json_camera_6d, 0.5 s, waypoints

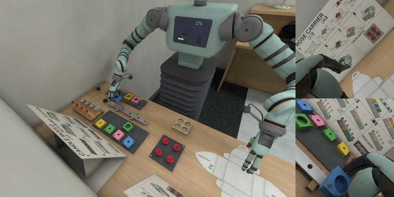R -209 -8 884, 3 74 67, -57 57 -60, 45, tips 12 10 105, 18 68 105, 3 68 106. L 355 207 476, 3 74 68, 56 -58 60, 81, tips 13 10 103, 18 -89 104, 3 -89 105. Base. Camera 1467, -3 -74 -67
{"right": {"position": [-0.209, -0.008, 0.884], "rotation": [0.823, 0.365, -0.436, -0.568, 0.566, -0.598], "gripper": 0.045, "thumb": [0.012, 0.010, 0.105], "index": [0.018, 0.068, 0.105], "middle": [0.003, 0.068, 0.106]}, "left": {"position": [0.355, 0.207, 0.476], "rotation": [-0.830, -0.356, 0.429, 0.556, -0.576, 0.599], "gripper": 0.081, "thumb": [0.013, 0.010, 0.103], "index": [0.018, -0.089, 0.104], "middle": [0.003, -0.089, 0.105]}, "base": [0.000, 0.000, 0.000]}

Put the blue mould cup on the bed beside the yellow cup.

{"right": {"position": [-0.194, -0.060, 0.969], "rotation": [0.835, 0.352, -0.423, -0.550, 0.575, -0.605], "gripper": 0.030, "thumb": [0.013, 0.027, 0.103], "index": [0.018, 0.058, 0.105], "middle": [0.003, 0.061, 0.104]}, "left": {"position": [0.355, 0.207, 0.476], "rotation": [-0.830, -0.356, 0.428, 0.556, -0.576, 0.599], "gripper": 0.081, "thumb": [0.013, 0.010, 0.103], "index": [0.018, -0.089, 0.104], "middle": [0.003, -0.089, 0.105]}, "base": [0.000, 0.000, 0.000]}
